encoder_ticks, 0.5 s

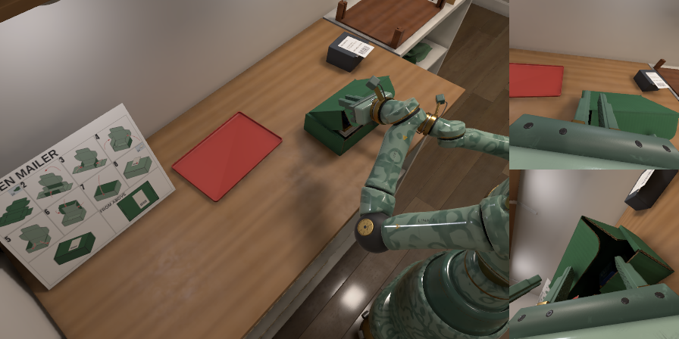R joints 12 11 -39 101 -48 -33 123, 537 -50 114, 97 25 -1, 16 -67 -72, 75. L joints 46 28 -49 117 31 -94 79, 572 123 213, 88 -8 -46, -9 -100 -1, 15. Torso joints 381. Base. Camera 115 828 989, 45 -37 -81, -63 -77 0
2189,2177,1602,3199,1500,1671,3446,75,2568,2363,1489,3375,2400,980,2950,15,381,0,0,2048

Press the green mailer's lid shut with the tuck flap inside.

2221,2154,1575,3194,1644,1531,3327,76,2569,2331,1451,3309,2371,1059,2914,15,381,0,0,2048
